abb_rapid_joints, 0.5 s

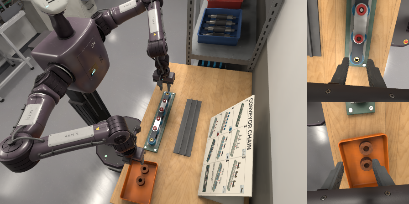R joints 114 67 -120 110 -79 6 40, 434 -338 137, 0 0 -100, 100 0 0, 54. L joints 109 27 -115 106 -70 11 78, 448 96 133, 0 0 -100, -100 -1 0, 34. Torso joints 798. Base. Camera 692 -545 944, -28 53 -80, 94 31 -12
T_ROB_R: MoveAbsJ [113.6,67.4,-120.0,109.7,-79.3,5.6,40.3], vmax, fine, tool0;
T_ROB_R: g_MoveTo 54.4;
T_ROB_L: MoveAbsJ [108.7,27.3,-115.1,106.4,-69.9,11.3,77.7], vmax, fine, tool0;
T_ROB_L: g_MoveTo 33.7;
Set_torso [798.2];
Set_base [0.0,0.0,0.0];

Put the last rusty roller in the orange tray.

Stop;
